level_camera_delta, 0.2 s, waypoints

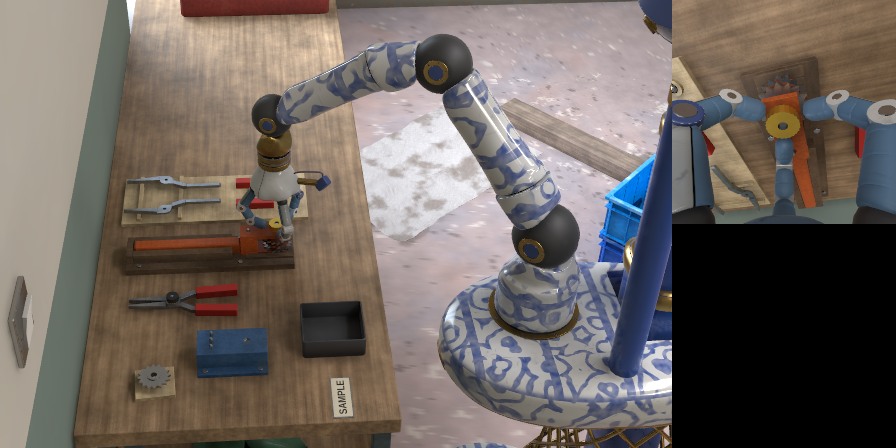R -98 1310 1626, 1 100 -1, -62 -1 -79, 38, tips 0 -27 132, 24 14 133, -24 14 132. Base. Camera 1375, 1 62 78, 100 -1 0

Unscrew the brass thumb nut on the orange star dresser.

R500500500500551499500t500500499i500500500m500500500 B500500500
